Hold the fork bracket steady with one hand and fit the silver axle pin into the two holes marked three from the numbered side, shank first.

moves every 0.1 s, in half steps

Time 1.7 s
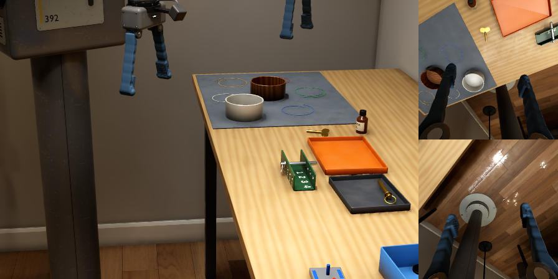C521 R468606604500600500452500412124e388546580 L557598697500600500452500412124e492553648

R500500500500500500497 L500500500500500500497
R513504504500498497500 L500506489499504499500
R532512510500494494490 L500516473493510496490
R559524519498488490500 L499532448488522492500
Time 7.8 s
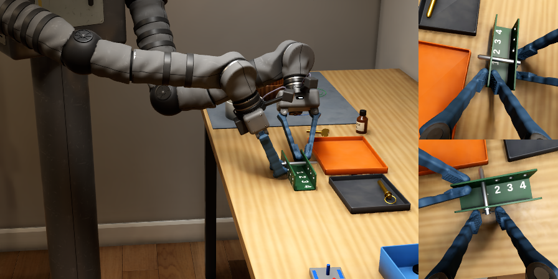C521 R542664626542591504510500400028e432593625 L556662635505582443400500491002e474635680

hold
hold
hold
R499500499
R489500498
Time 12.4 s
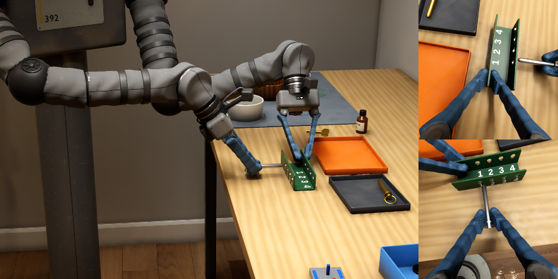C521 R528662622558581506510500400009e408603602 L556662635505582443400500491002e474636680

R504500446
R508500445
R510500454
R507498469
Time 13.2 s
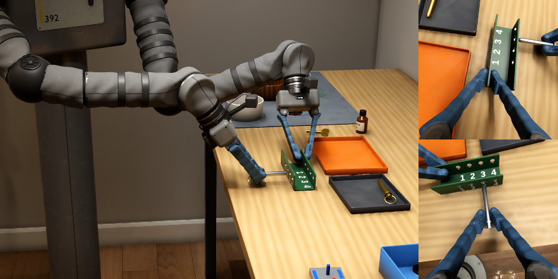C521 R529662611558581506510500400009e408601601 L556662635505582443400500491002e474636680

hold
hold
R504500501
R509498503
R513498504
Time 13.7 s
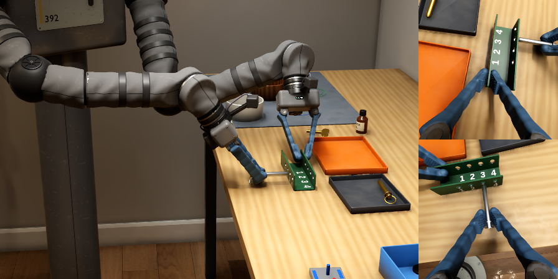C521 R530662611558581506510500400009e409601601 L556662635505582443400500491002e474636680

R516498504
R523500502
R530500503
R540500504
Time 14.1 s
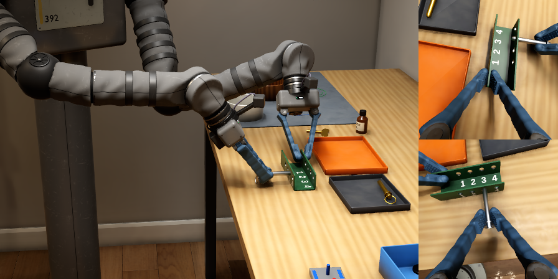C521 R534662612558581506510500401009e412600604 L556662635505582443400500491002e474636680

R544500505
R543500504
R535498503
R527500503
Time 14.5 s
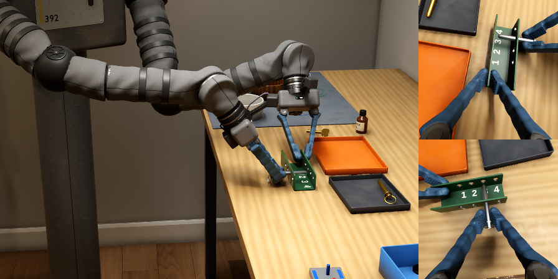C521 R541662612558581506510500401009e420598611 L556662635505582443400500491002e474636680

R520500502
R511500502
hold
hold
hold
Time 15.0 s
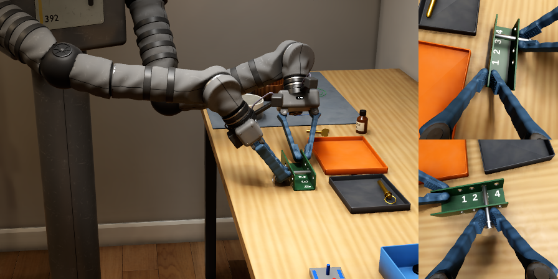C521 R543662613558581506510500400009e423597614 L556662635505582443400500491002e474636680

R500500500500500500522
hold
hold
hold
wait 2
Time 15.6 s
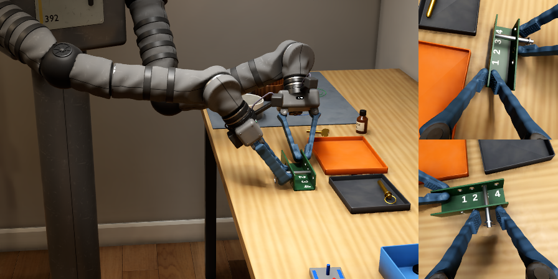C521 R543662613558581506510500400031e423597614 L556662635505582443400500491002e474636680

R490500499
R472500495
R456500495
R449500493
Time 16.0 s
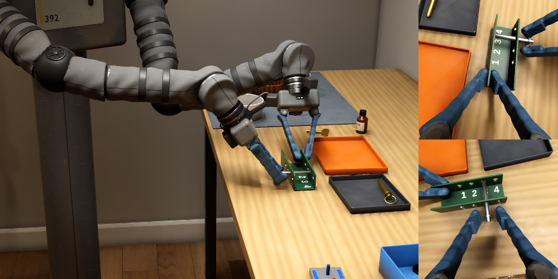C521 R541661612558581506510500400031e418599609 L556662635505582443400500491002e474636680

R457500496500498500500e456508459
R470502497e472502471
R484500499
R493500499
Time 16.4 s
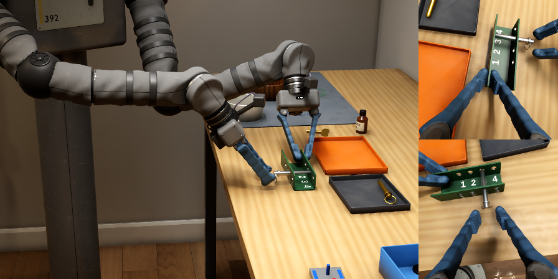C521 R534661612559581506510500401031e412600604 L556662635505582443400500491002e474636680

hold
hold
R500500500500500500469
hold
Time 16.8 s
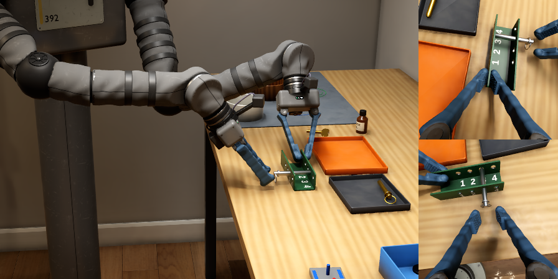C521 R533662611558581506510500401031e412600603 L556662635505582443400500491002e474636680

hold
hold
hold
hold
R504500501
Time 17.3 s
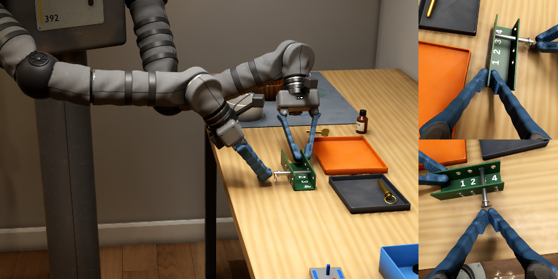C521 R533662611558581506510500401000e412600603 L556662635505582443400500491002e474636680

R511500502
R521500503
R528500502
R530500503
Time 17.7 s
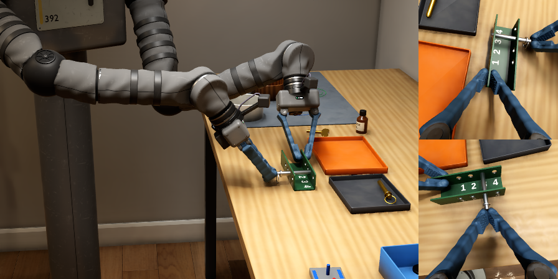C521 R537662612558581506510500401000e415599606 L556662635505582443400500491002e474636680

R530500503
R524500503
R518498501
R511498502
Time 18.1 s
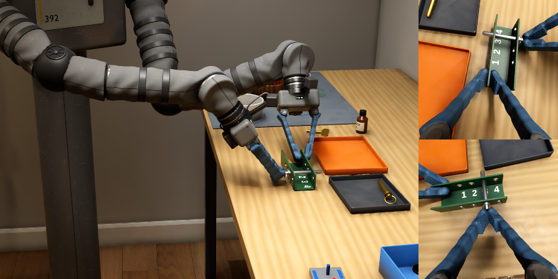C521 R541662612558581506510500401000e420598610 L556662635505582443400500491002e474636680

hold
hold
hold
R490496499 L500500500500500500528
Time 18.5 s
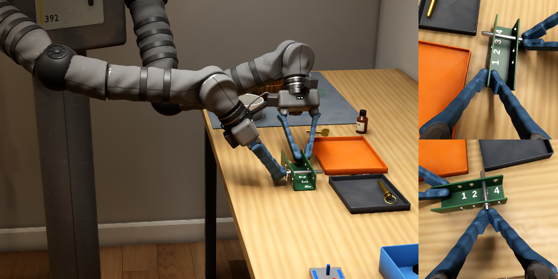C521 R541661612558581506510500401000e420598611 L556662635505582443400500491002e474636680

R479486497
R462468494500500500508
R453448495500500500531 L500498500
R453432495 L499482507
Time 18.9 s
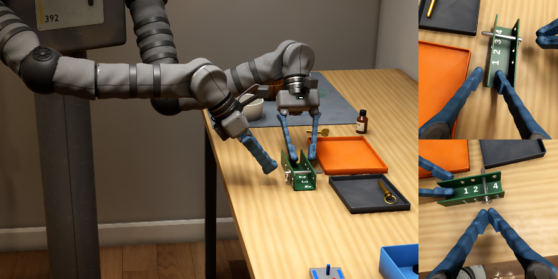C521 R536657612559581506510500401000e414598604 L556662635505582443400500491024e474635680

R459422494501500501540 L499462516501500499512
R466418496501500501540 L498440528
R473420497501500501536 L497426535500500500520
R480430498e486460471 L497422541e555522567
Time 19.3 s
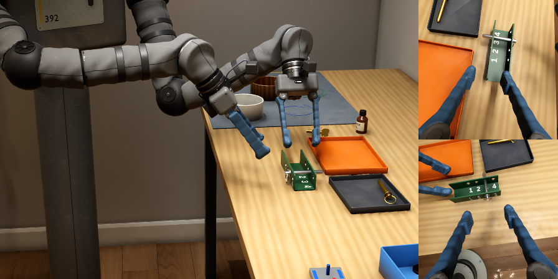C521 R529643611559581506510500400065e408593596 L556653639506582443400501490052e478637684

R487442499 L496424543499500501519e564522581
R493462499 L496434540e566520591
L496446534e560514586
L497468524e542508561
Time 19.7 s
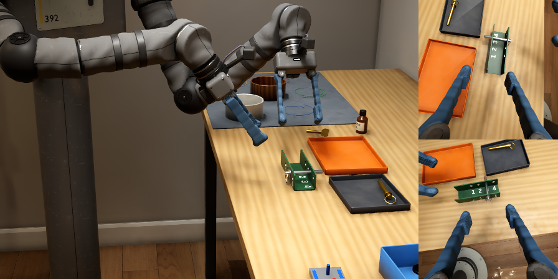C521 R528635611558581506510500400070e407588594 L555640647506582443401501490071e489641698

L498484511e522504532
hold
L500500500
R500500500
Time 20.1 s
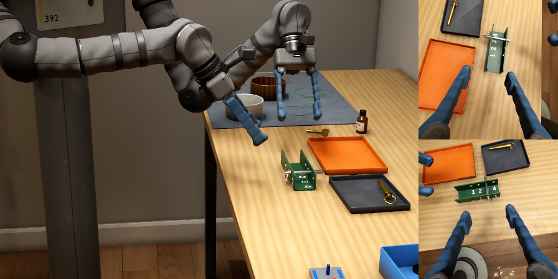C521 R528635611558581506510500400070e407588594 L555639648506582443400500490071e492641702

hold
hold
hold
hold
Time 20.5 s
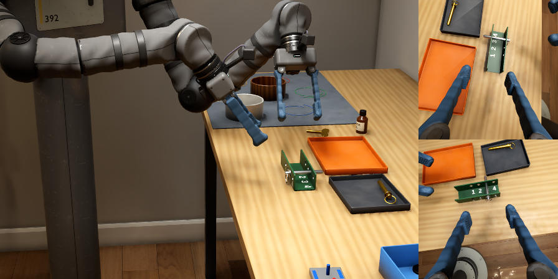C521 R528635611558581506510500400070e407588594 L555639648506582443400500490071e492641702

hold
hold
hold
hold
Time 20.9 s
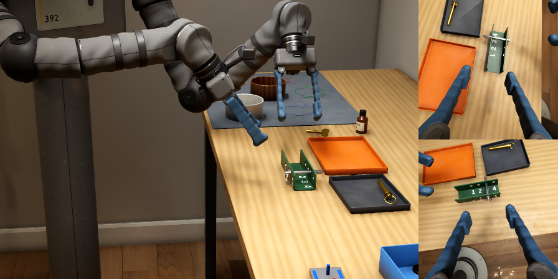C521 R528635611558581506510500400070e407588594 L555639648506582443400500490071e492641702

done
